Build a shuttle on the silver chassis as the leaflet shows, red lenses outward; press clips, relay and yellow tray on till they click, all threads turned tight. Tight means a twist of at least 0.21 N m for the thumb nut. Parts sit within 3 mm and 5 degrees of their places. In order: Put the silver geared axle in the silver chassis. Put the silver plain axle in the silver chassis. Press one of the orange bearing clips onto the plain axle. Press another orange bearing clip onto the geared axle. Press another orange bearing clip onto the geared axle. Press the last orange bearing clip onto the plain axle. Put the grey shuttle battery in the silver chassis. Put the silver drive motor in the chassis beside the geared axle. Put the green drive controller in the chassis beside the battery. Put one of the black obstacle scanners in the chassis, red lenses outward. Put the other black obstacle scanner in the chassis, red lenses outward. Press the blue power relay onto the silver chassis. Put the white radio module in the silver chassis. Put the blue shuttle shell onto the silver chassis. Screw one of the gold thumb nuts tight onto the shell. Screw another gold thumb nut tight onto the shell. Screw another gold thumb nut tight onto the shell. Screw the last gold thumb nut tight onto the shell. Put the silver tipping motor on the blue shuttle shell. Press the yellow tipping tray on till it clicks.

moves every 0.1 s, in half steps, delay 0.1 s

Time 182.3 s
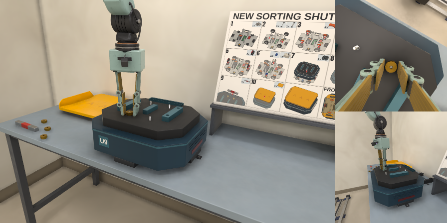C520 R462579472500600500400500505036e432404402

R500500500500418500500
R500500500500418500500
R500500500500418500500
R500500500500418500500
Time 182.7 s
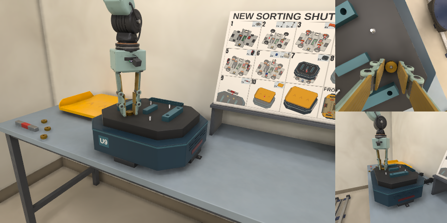C520 R462579472500600500415500447036e432404402

R500500500501418498500
R500500500501418498500
R498500499500420500477
R500500500500440500500
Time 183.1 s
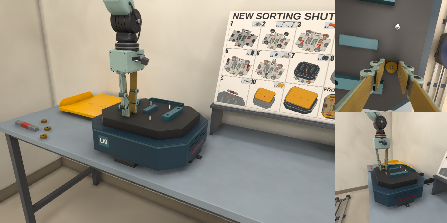C520 R462579472500600501462500408036e432404402

R500500500500472500500
hold
hold
R500500500500522500500
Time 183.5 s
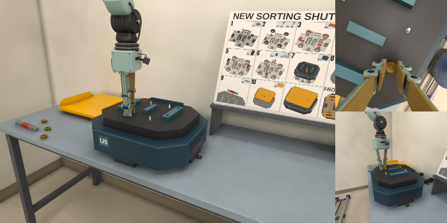C520 R462579471500600500481500402026e432404402

R500500500500554500500
R500500500500576500500
R500500500500582500500
R500500500500582500500
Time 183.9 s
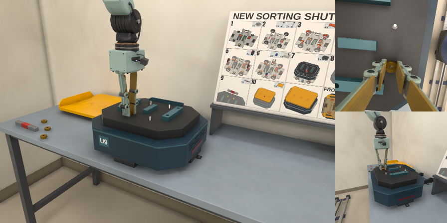C520 R462579471500600500443500418026e431404402

R500500500500584500500
R500500500500582500500
R500500500500582500500
R500500500500582500500
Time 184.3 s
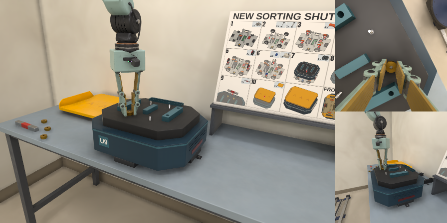C520 R462579472500600500406500465026e431404402

R500500500500582500500
R500500500500582500500
R500500500500582500500
R500500500500582500500
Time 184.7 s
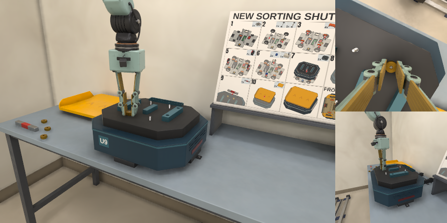C520 R462579472500600500403500526026e431404402

R500500500500582500500
R500500500500580500500
R500500500502582501500
R500500500502582501500
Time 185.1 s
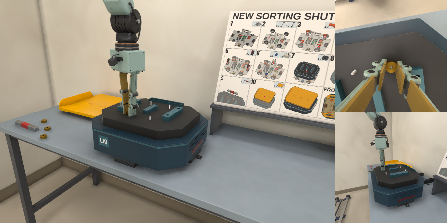C520 R462579471500600500435500576026e431404402

R500500500500582500500
R500500500500582500500
R500500500502582501500
R500500500502582501500
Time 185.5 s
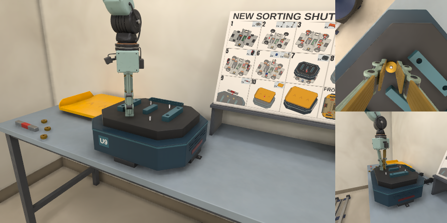C520 R462580471500600500491500600026e431404402

R500500500500582500500
R499500502500582500500
R499500502500582500500
R500500500500582500500
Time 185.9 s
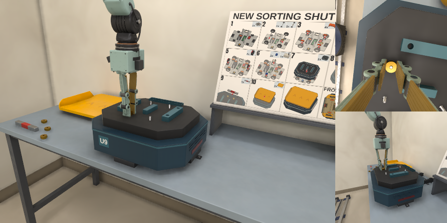C520 R462580471500600500549500587026e432404402

R500500500500584500500
R500500500502586501500
R499498502500566500500
R500498500500534500500
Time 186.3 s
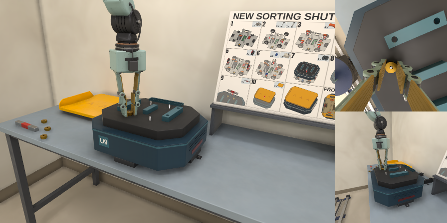C520 R462580471500600500589500546028e432404402

hold
hold
hold
hold
R500496500
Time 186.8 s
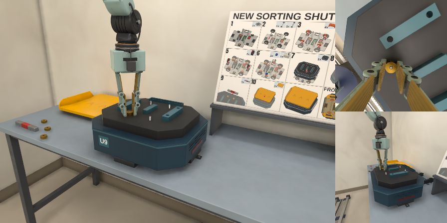C520 R462580472500600500592500539027e432404402

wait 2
R501494498500500500510
R501494498500500500508
hold
R500496500
R499498502
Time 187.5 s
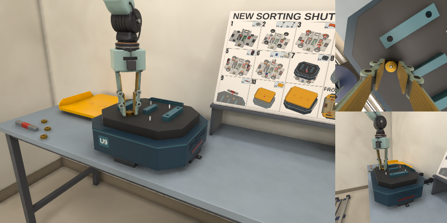C520 R462579471500600500592500539036e432404402

R498484499
R494466501500498500500
R480458508500492500500
R458462517500482500509
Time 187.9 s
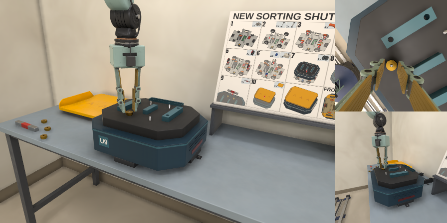C520 R461574472500600501592500540036e431402400

R427470529500464500500
R403480539500448500500
R390494544498440499500
R387502544497438500500
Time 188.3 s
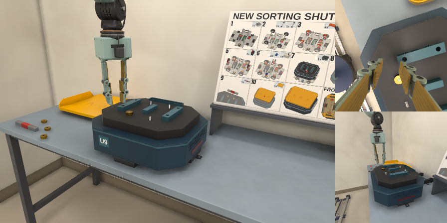C520 R444569478501600501576499565045e421398399

R387508544499438502500
R387516544500438503500
R385518543502438504500
R387522544502438504500
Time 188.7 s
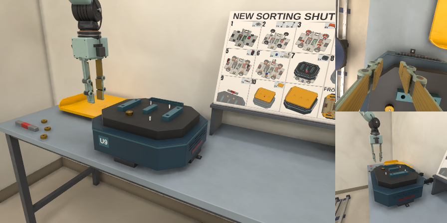C520 R420571487501600499539500592045e407401406

R390526544500438503500
R390530544500438503500
R390534544502438504500
R391538542502438504500
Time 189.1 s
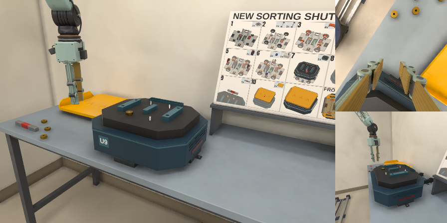C520 R397576496502600499494501600045e393406413

R392542543502438504500
R394546542502440504500
R395552540502438504500
R400558539503438502500
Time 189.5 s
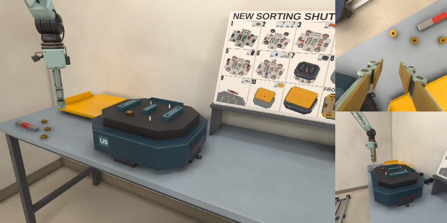C520 R374585505501600499451502587045e380415422

R406568538503438502500
R415576535502440504500
R434580526502450504500
R458576517505462504500
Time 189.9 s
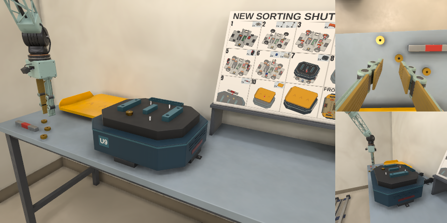C520 R355599512501600498418502557045e367428431

R479554509505478504500
R495534504
R502514501
hold
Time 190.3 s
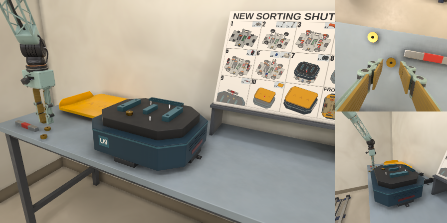C520 R350609514501600499411501545045e363437436

hold
hold
hold
hold
hold
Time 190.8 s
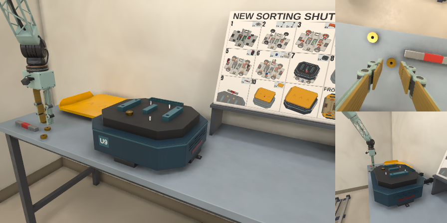C520 R350610514500600500411500546045e364437436

R502502501
hold
hold
hold
R499524502
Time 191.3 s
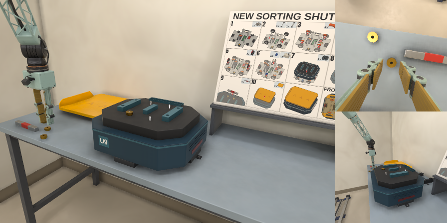C520 R351610514500600500411500546045e364437436

R499546502
R498552499
R500534497
R500516500
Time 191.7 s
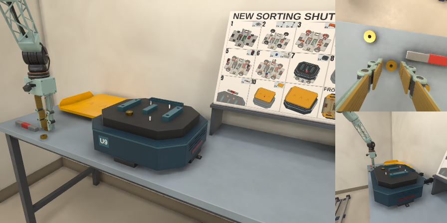C520 R350618514500600499411500546045e363442439

hold
hold
R501498498500500500471
hold
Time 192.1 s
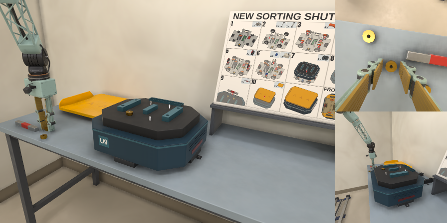C520 R350619514500600500411500546045e363444440

hold
hold
hold
hold
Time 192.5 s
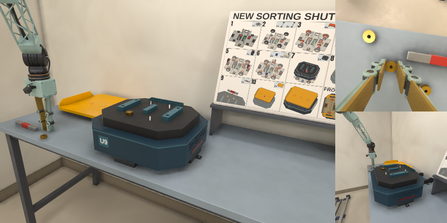C520 R351619514500600500411500546028e363444440

hold
hold
R500480500
R506458499500498500500
R527434497500484500500
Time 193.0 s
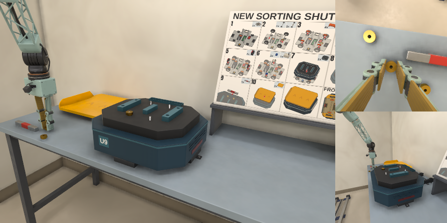C520 R351617514500600500411500545028e363443439

R552426496500468500500
R580422491499452502500
R595426487497442500500
R607434488498438499500
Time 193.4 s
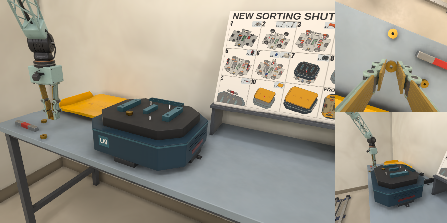C520 R363602512499600501402499520028e370431433

R610440488497438498500
R613446488497438498500
R615450487498436496500
R615454487500438497500
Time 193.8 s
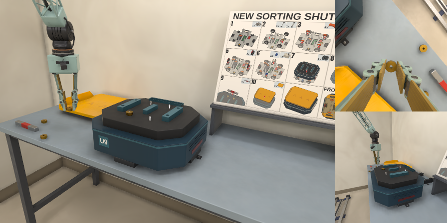C520 R386589510499600501404499474028e385421427

R615456487500438497500
R618458487498438496500
R618460487498438496500
R618462487500438497500
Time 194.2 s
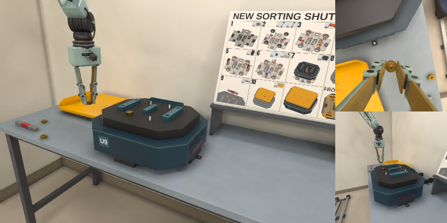C520 R411580507499600501426500433028e400415421

R620464488500436497500
R620466488500438497500
R620470488498438496500
R621472486500438497500
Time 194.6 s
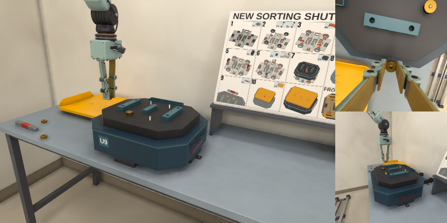C520 R436572505499600501464500407028e414412416

R623474487500438497500
R624476486500438497500
R623478487500438497500
R622482485500438497500
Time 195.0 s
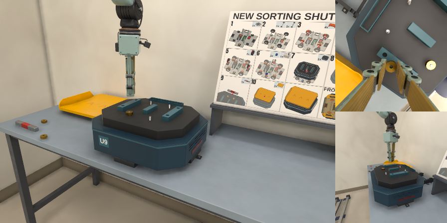C520 R462566502499600500510500400028e428413413

R624488486501438496500
R625496487502436497500
R620502488502438497500
R601516489500450497500
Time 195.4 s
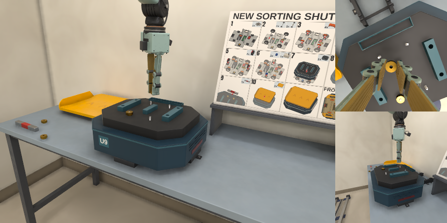C520 R488564499499600500554501416028e442416410

R580526491501464496500
R550532496501480496500
R524530498
R506520499
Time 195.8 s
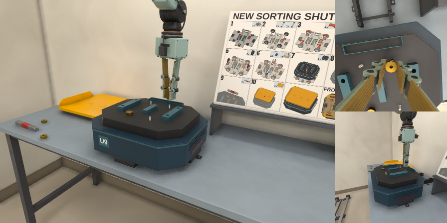C520 R503569498499600500572501430028e453423411

hold
hold
hold
R499512502
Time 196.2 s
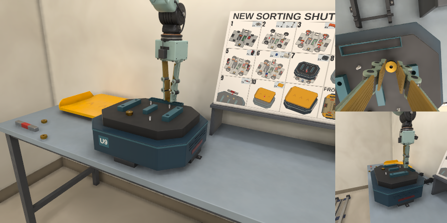C520 R503571498500600500572500430028e453424411

R500522503
R500528503
R500524500
R500520500
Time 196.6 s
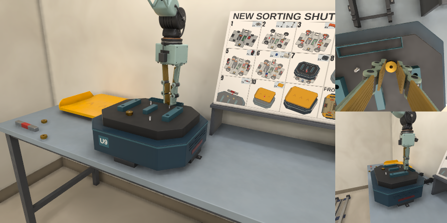C520 R504575498500600500571500430028e453426413

R498524499
R498524499
hold
hold
